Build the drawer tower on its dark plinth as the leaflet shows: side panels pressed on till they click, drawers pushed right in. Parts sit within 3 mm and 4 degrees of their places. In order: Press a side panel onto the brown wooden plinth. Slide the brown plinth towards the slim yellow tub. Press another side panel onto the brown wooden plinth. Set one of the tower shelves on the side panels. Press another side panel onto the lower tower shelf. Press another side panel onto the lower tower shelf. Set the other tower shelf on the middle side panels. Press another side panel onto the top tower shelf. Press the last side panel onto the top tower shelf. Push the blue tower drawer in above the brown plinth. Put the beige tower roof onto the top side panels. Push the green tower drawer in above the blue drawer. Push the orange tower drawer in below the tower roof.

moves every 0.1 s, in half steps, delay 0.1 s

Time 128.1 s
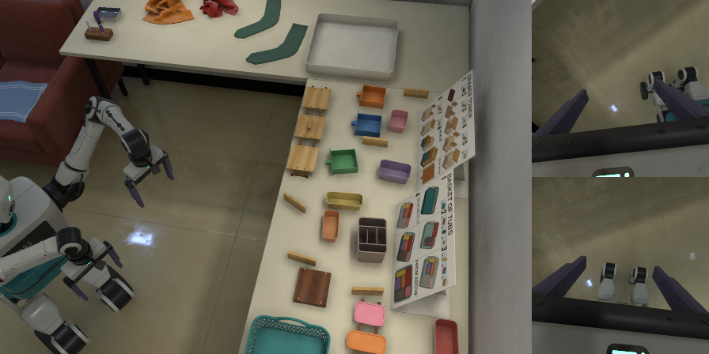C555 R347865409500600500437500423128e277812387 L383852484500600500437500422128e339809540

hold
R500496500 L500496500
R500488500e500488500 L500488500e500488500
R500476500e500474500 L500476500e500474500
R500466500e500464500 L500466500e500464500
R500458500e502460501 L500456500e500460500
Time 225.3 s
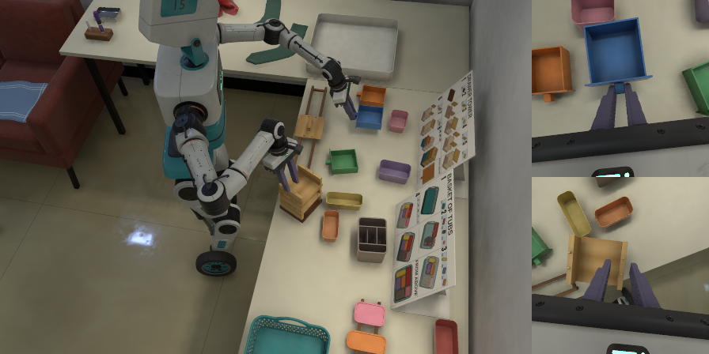C555 R498869502519597484432501427038e446807452 L563898607536593492478500403017e483830665

R524490618511534502500e603458570 L442440574514528512500
R525502621513534502500e596468580 L427466593516538516500
R525512621512534501500 L418478599515542517500
R523520619512534501503 L417478601515542517500
R522534617512534501500 L418482604513542516500
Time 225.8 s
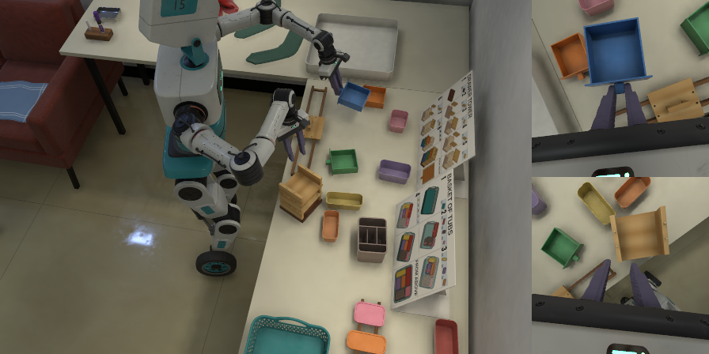C555 R504868534513598488412505453038e472799474 L545884630524597495448508415017e473823687

R525544613511534502500 L418484604512544518500e443478570
R526548612511532502500 L416486603511544519500
R524550611511532502500e546522592 L417490601509544518500
R522550609511532502500e538524593 L419498598507542519500
R524550611509532501500 L428506589505538518500
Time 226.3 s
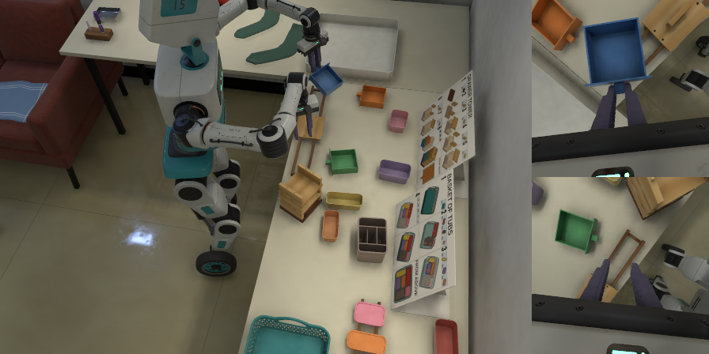C555 R511880566506600493401505484041e488804501 L522880658507600498417505445017e456819705

R524550611509532501500 L455524556504524512500
R525550609508532503500 L483536522
R524550603508530503500 L497526505502502501500
R521548594508528503500
R516542566504520501500
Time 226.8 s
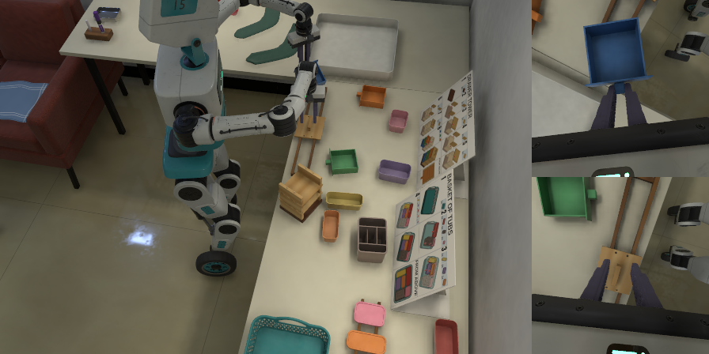C555 R516893596500600498401500514041e491815530 L514886668500600500409500458017e451821708

R512534535504510498500
R508520513
hold
hold
R501500498500500500500
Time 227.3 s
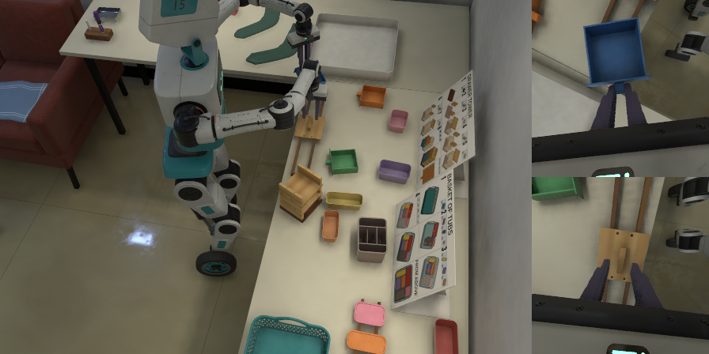C555 R518899603500600500402500522041e491818534 L514886668500600500409500458017e451821708

hold
hold
R497512501
R496524499
R497540498
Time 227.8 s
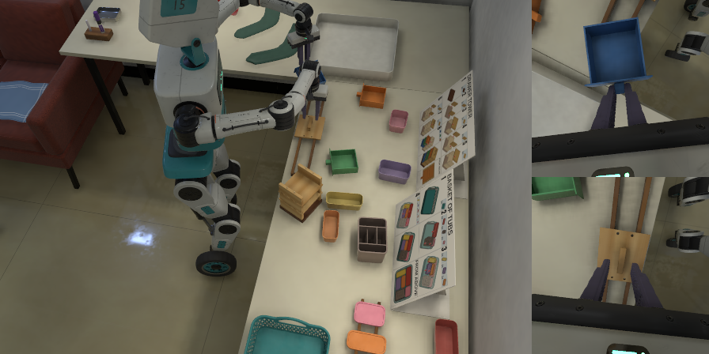C555 R518901603500600500402500522041e491819534 L514886668500600500409500458017e451821708

R498552499
R500544500
R500530500
R500514500
R500504500
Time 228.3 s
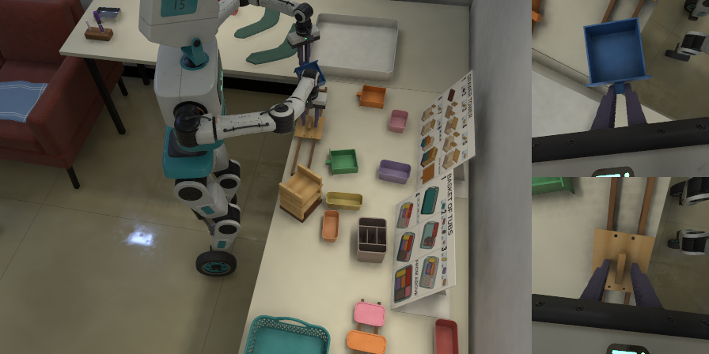C555 R518911603500600500402500522041e490825535 L514886668500600500409500458017e451821708

hold
R500500500500500500460
hold
hold
hold
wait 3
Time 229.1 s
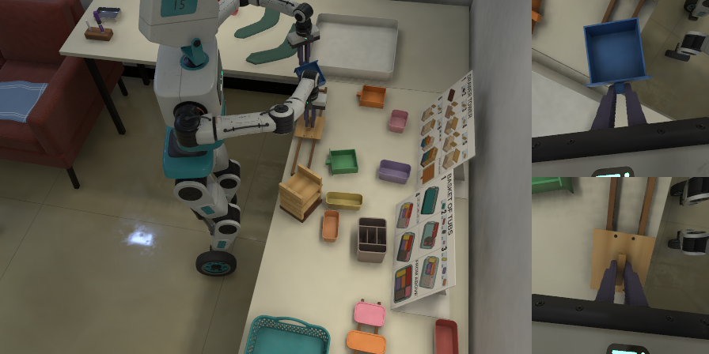C555 R518911603500600500402500522013e490825535 L514886668500600500409500458017e451821708

hold
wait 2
R500480500
R499456497
R497424483500502500500
R490402464500506500500
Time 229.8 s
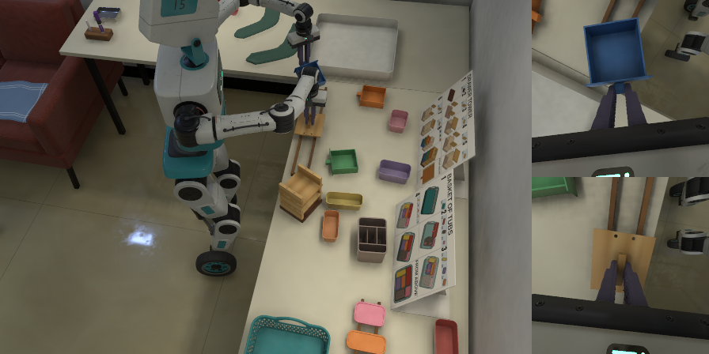C555 R517902601500600500402500522013e491819532 L514886668500600500409500458017e451821708

R482408434500512500500
R474424407499516502500
R469436392499518502500e488450390
R469438389501518503500
R467440388499518504500
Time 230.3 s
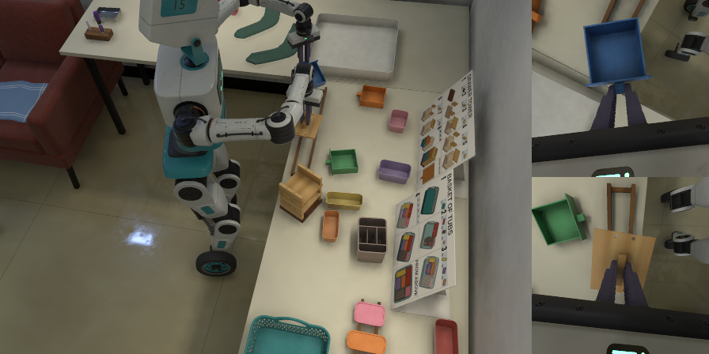C555 R510881577501600501407501536013e489805504 L514886668500600500409500458017e451821708

R468442387498518503500
R468444387497518501500
R466450385499520502500
R465466380498520503500
R465482377498520503500e421500403
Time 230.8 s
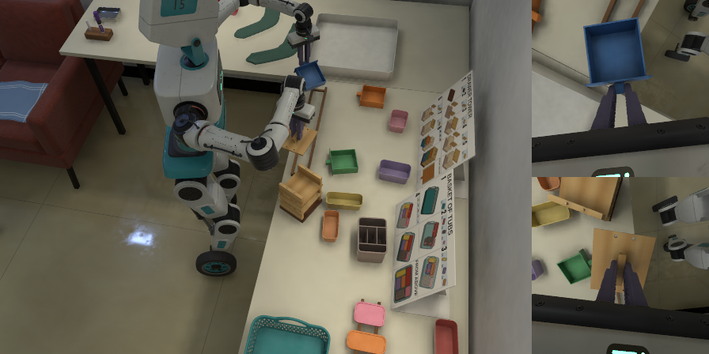C555 R501867545501600501415500552013e473800474 L514886668500600500409500458017e451821709

R467494378499520502500
R468502387499520502500
R476510414499514502500
R485512447498508503500
R492508476
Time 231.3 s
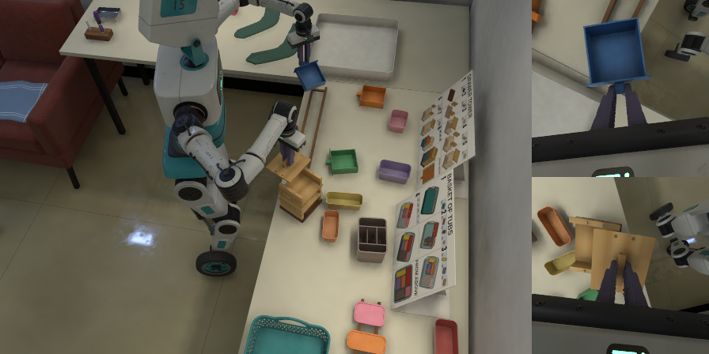C555 R494867519500600501423500564013e453805456 L514886668500600500409500458017e451821708

hold
R499500497498502499500
hold
R500500500500500500500
R503500499
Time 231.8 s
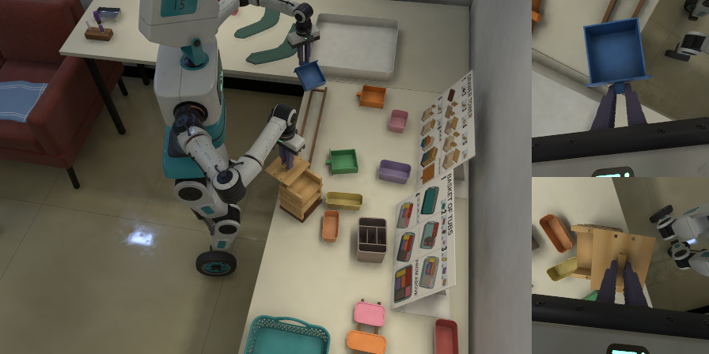C555 R494868518500600500424500565013e453805456 L514886668500600500409500458017e451821708

R514502490
R526504479
R537506467
R543508462
R537512470501500498500
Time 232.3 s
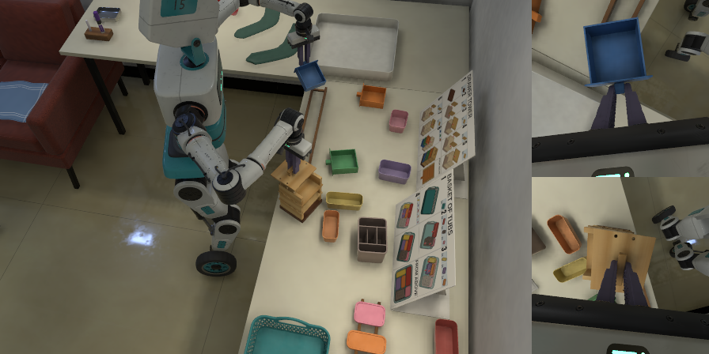C555 R501869512499600500424500565013e452807455 L514886668500600500409500458017e451821708

R525518481
R514520490
R504518498
R500514500
R500512500
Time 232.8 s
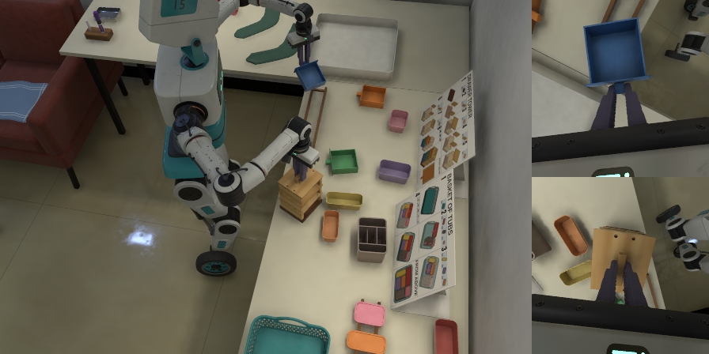C555 R505874509500600500424500565013e452809455 L514886668500600500409500458017e451821708

hold
R499502502
hold
hold
R500502500502500501521
hold
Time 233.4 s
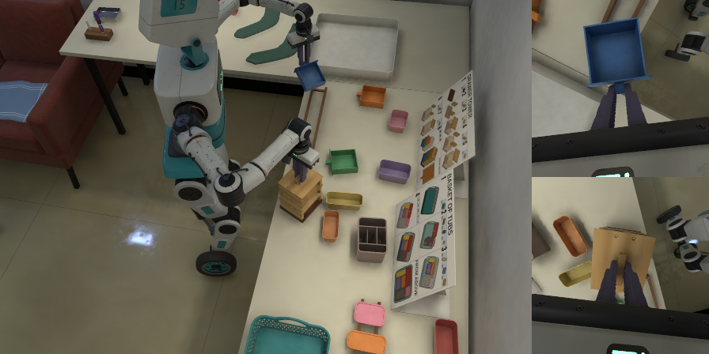C555 R505875509500600500424500565013e453809455 L514886668500600500409500458017e451821708

hold
hold
hold
hold
R500490500
R500472500e499484502
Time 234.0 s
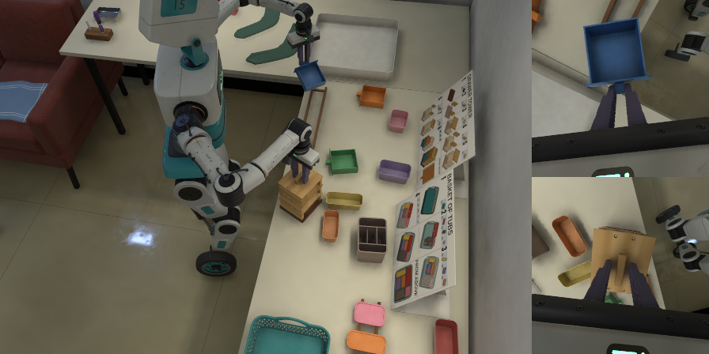C555 R505875509500600501424499565034e452809455 L514886668500600500409500458017e451821708

R504452508499488497500
R513438521499472494500
R520446531498456492500
R523474537498446492500
R525494541497440491500
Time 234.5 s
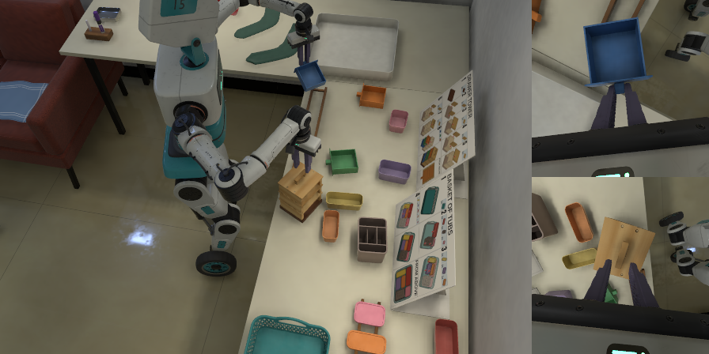C555 R508862514505600501410504543034e456804458 L514886668500600500409500458017e451821708

R526502544495440489500
R526510544495440489500e528494524
R527518542495440489500e524496521
R528522541492440490500
R525526541492440490500
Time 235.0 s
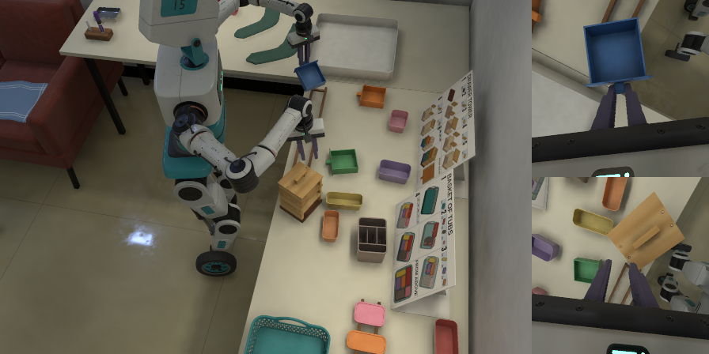C555 R516865526514599501402514486034e464803465 L514886668500600500409500458017e451821708

R525532541491442489500
R525540541489442488500
R525546541488442489500
R525550541488442489500
R525554541488444489500e527516528
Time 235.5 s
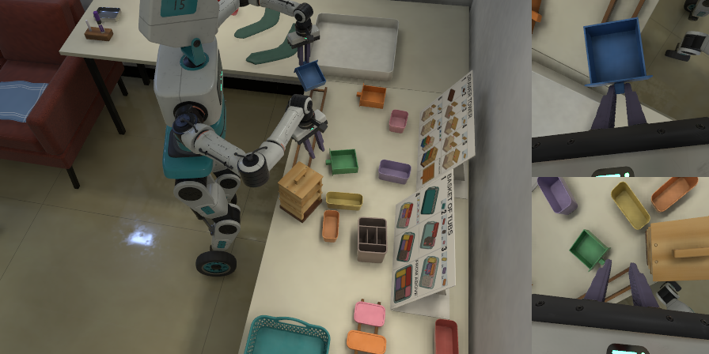C555 R523875537523597500427518433034e473807472 L514886668500600500409500458017e451821708

R525554541486444488500e526512530
R525554541483444489500
R525552541483444489500
R524552540483446489500
R523554537483450489500
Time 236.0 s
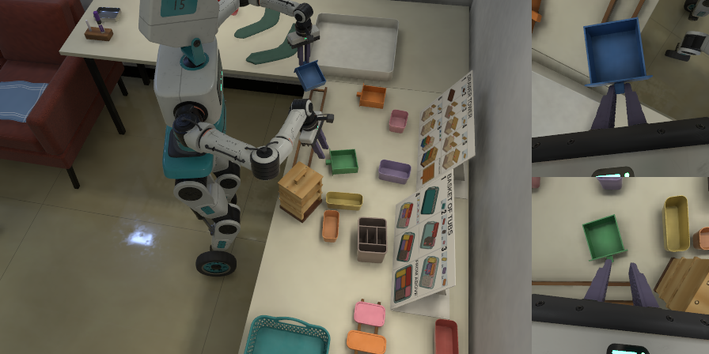C555 R530891549532595501475510404034e480812482 L514886668500600500409500458017e451821708

R519546532487458491500
R511534522490472493500
R507520512493484496500
R502508504
R500502500
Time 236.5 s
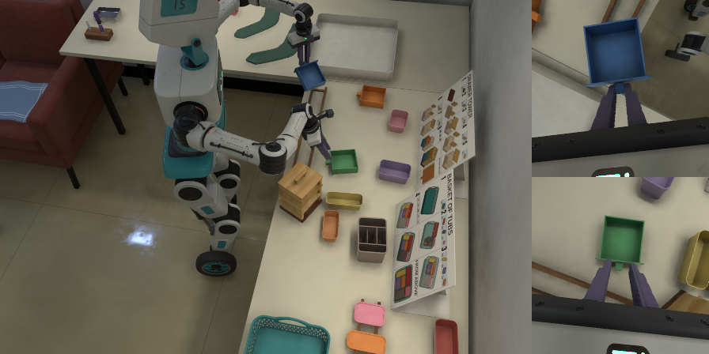C555 R534901555538593501504500400034e484815487 L514886668500600500409500458017e451821708

hold
hold
R500516500
R498534499
R497556498
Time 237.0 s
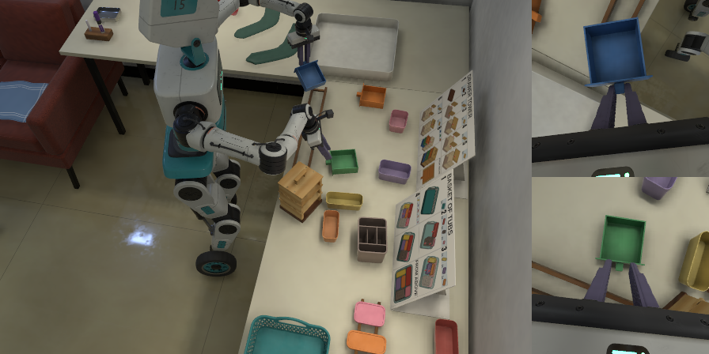C555 R534903555538593502504500400034e484817488 L514886668500600500409500458017e451821708

R497568501
R499558502
R500538500
R498518499
hold
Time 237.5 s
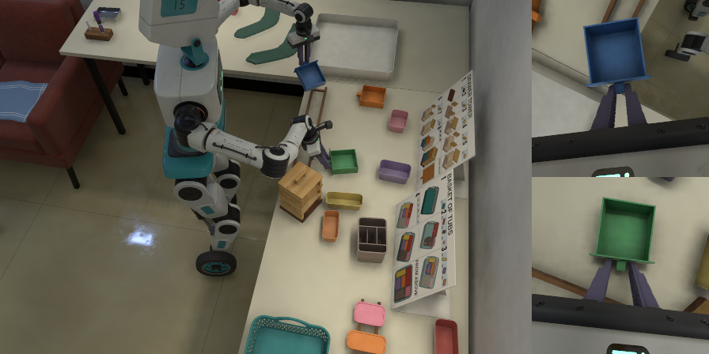C555 R533917555538593501504500400034e485824490 L514886668500600500409500458017e451821708

R500500500
R500500500502500501466
hold
hold
hold
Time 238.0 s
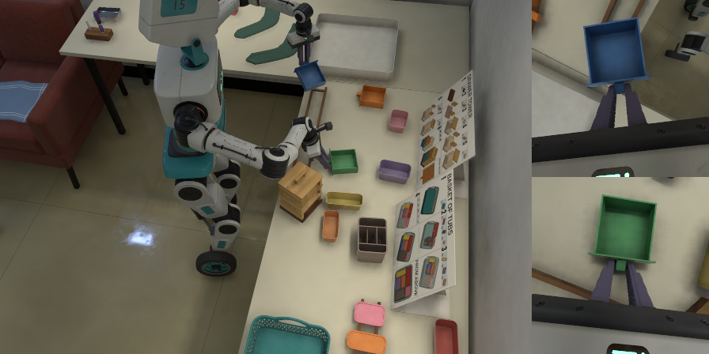C555 R533917555537593502504501400017e484825489 L514886668500600500409500458017e451821708

hold
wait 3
R500486500
R500466500
R500438500
R500414500e497446491 Le499500502
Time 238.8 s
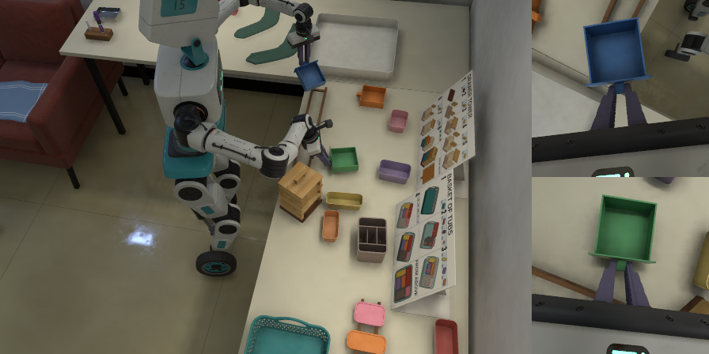C555 R533910555537593502504501400017e484821488 L514886668500600500409500458017e451821708

R500398500
R500390500
R500388500
R500390500
R500396500
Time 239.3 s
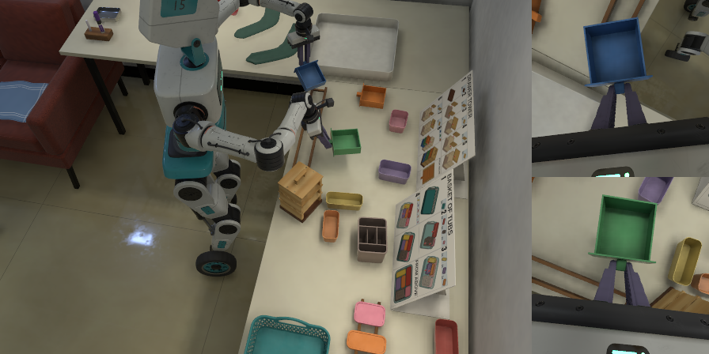C555 R533880555537593502504501400017e481805485 L514886668500600500409500458017e451821708

R500408500
R500432500
R500458500
R502480501
hold
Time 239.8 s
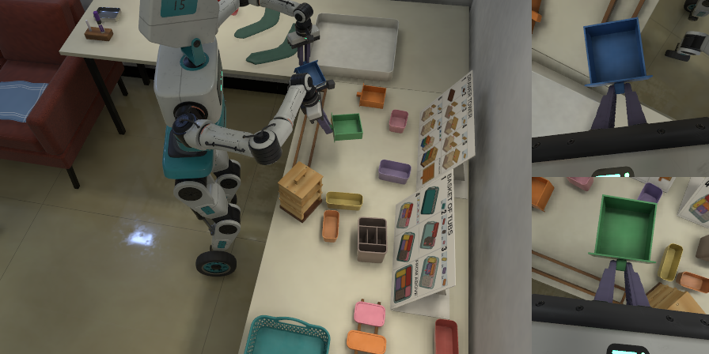C555 R533863555537593502504501400017e479798484 L514886668500600500409500458017e451821708

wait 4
R498502499
hold
hold
hold
B499500496
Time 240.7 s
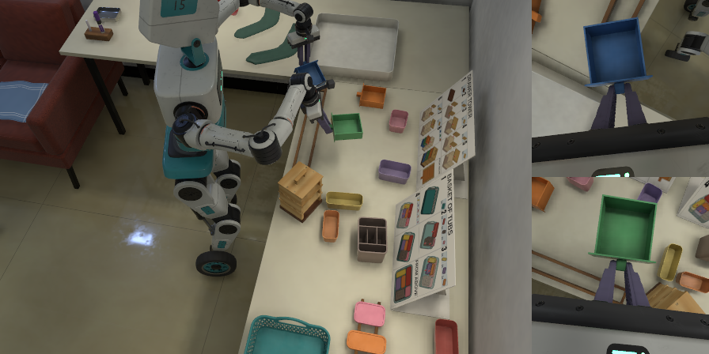C555 R533863555537593502504501400017e479798484 L514886668500600500409500458017e451821708

B496500486
B492500472
L499498497 B489500459
R499498497 B486501447
R499500497 L501500498500502500500 B483501438
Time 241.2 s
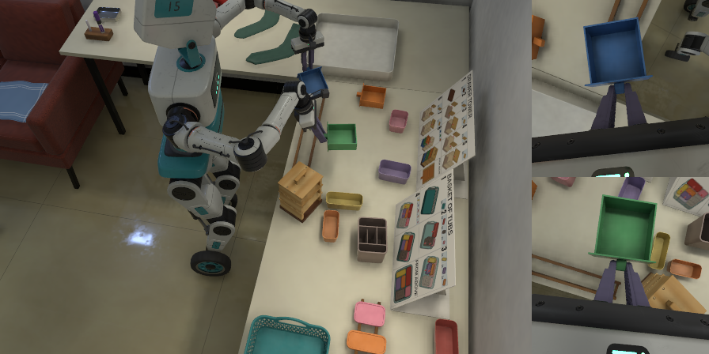C555 R524863539537593497492501400017e462798475 L519886653500600500405500469017e461821701

B481501433
B480501430
B481501431
B482501435
B484501442
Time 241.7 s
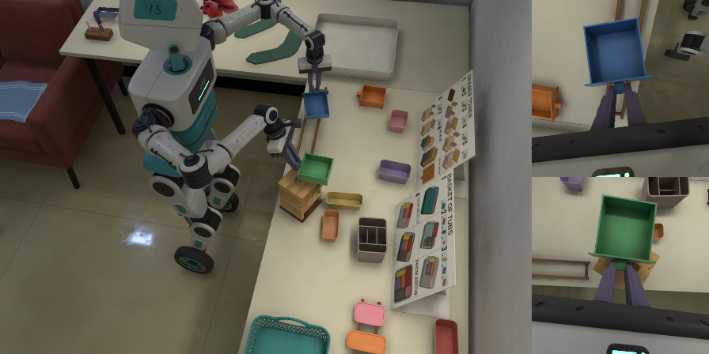C555 R498864508535593488466501406017e421798463 L523886620500600500400500496017e480821682

B487501451
B490501463
R502500501499500502500 B493500477
L501500503 B497500491
R503500502
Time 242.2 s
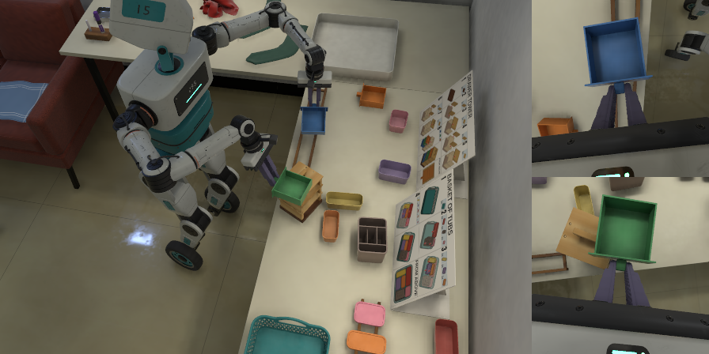C555 R483863497533593484455500411017e401798462 L522886605500600500400500509017e487821671

R503500502
hold
L499498502500498500500
hold
L500500500
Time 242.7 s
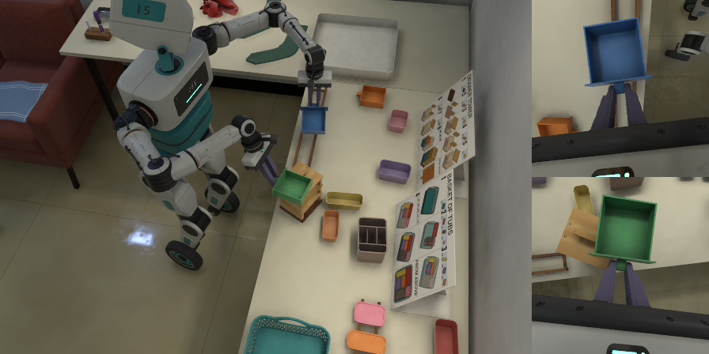C555 R484863498533593483455500411017e402798463 L522886606500600500400500507017e486821672

hold
hold
L489502488498494499500
L476504472496486495500
L458506448493474493500
L443510427490464490500
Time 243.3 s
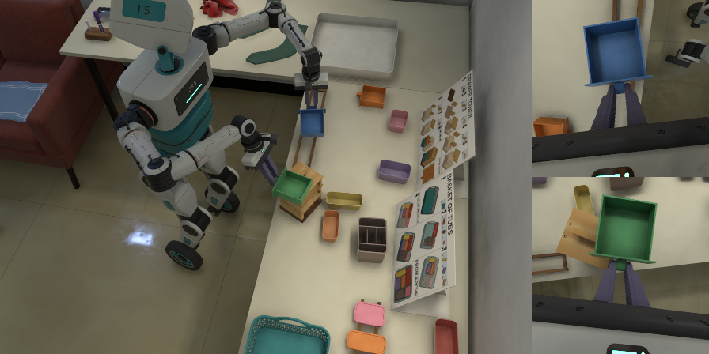C555 R484863498533593483455500411017e402798463 L517887599504600497400504496017e487822671

L433512414485460490500
L428514410482458490500
L426516409481456492500e520512449
L426518409480456494500
L428520410480456494500
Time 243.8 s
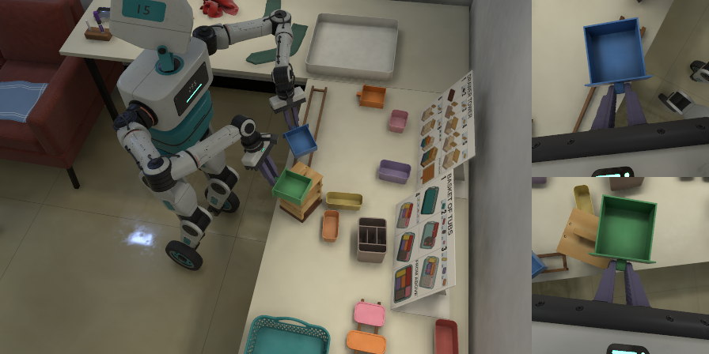C555 R484863498533593483455500411017e402798463 L497891575517598486411509456017e492826659

L428522410479456495500
L430520414478458497500
L437518421478462497500
L454514443482474498500e498524431
L471508464489484498500
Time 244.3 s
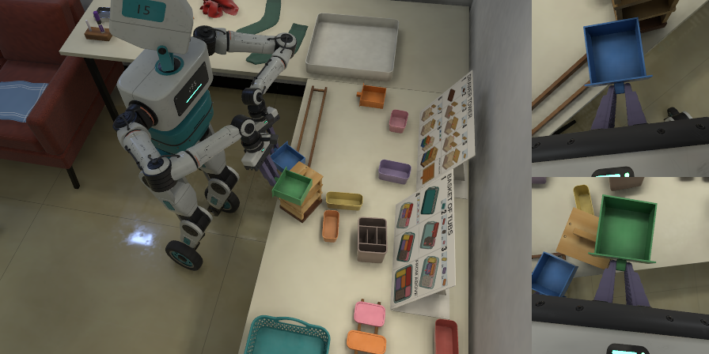C555 R484863498533593483455500411017e402798463 L480896553528593476433501426017e495835636

L487504484494492501500
hold
L502500501500500500500
hold
R499498497 L498500499
